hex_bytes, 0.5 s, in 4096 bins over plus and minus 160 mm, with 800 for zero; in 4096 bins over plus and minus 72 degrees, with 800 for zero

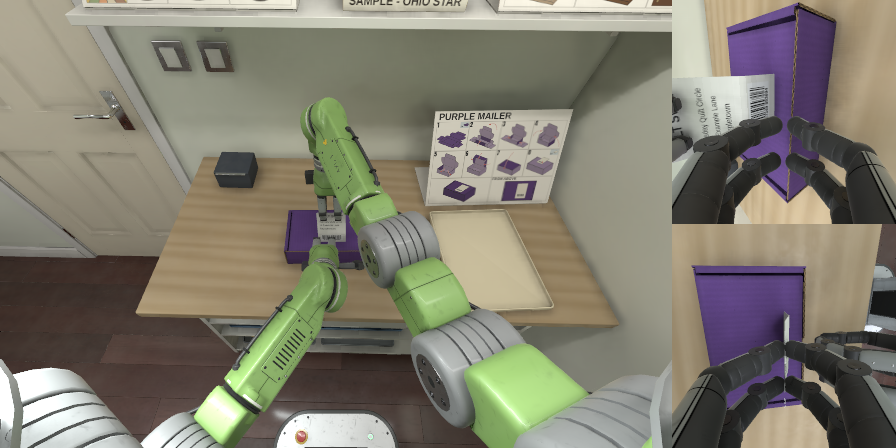R -13 604 486, 4 99 -15, 1 -15 -99, 0, tips 18 -5 146, 18 8 146, -18 6 147, -18 -6 147. L -29 676 414, -2 69 73, 1 73 -69, 3, tips 19 10 147, 18 -9 146, -18 -10 146, -18 10 146. Base. Head 0 53. Camera 779, 0 80 60, 100 0 0

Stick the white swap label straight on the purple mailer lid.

801777839818807801FFF80080080080080080080080080080080080086D7D27FD7EB8027FCF77800800800800800800800800800800800800800800800800800
